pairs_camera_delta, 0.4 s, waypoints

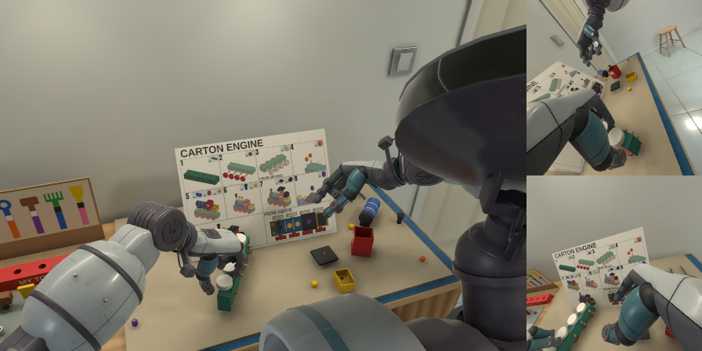R 147 67 1000, -71 69 13, -19 -36 91, 34, tips 22 20 154, 21 95 155, 9 55 92. L -89 234 945, 1 80 60, -77 39 -50, 34, tips 21 -20 153, 21 -96 155, 9 -54 89. Base. Camera 822, 2 -83 -56

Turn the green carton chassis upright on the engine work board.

R: position x=-1 y=+1 z=+0 rotation rx=-0.2 ry=-0.2 rz=+0.1 grip=-1 thumb thumb_x=+0 thumb_y=+1 thumb_z=+0 index index_x=+0 index_y=+0 index_z=+0 middle middle_x=+0 middle_y=+0 middle_z=+0 | L: position x=+0 y=-5 z=-3 rotation rx=-0.5 ry=-0.2 rz=+0.2 grip=+1 thumb thumb_x=+0 thumb_y=+0 thumb_z=+0 index index_x=+0 index_y=+0 index_z=+0 middle middle_x=+0 middle_y=+0 middle_z=+2 | base forward=+0 left=+0 turn_left=+0.0
